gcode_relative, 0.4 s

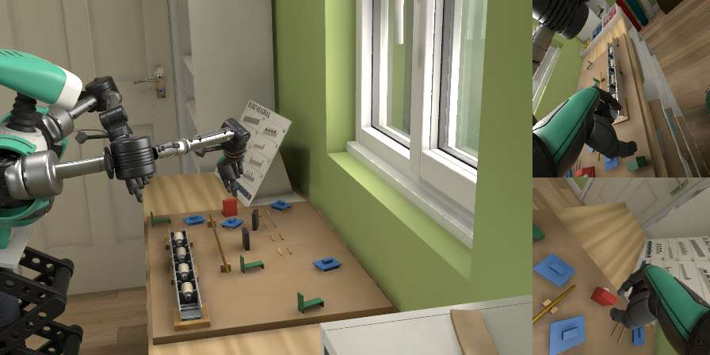R 648 72 99, 16 3 -99, -23 97 -1, 14, tips 15 26 125, 16 67 126, 6 43 74, -10 40 66, -21 39 59. L 377 -3 139, 14 3 -99, -27 96 -1, 43, tips 15 -7 124, 14 -86 125, 6 -44 74, -10 -40 66, -22 -39 59. Base. Camera 432 -1701 686, 17 94 -30, 98 -19 -4

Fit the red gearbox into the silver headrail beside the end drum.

T1 G91 G1 X0.0 Y0.0 Z0.0 A0.0 B0.0 C0.0 S14.4
M100 (base) -3.1 11.3 0.0
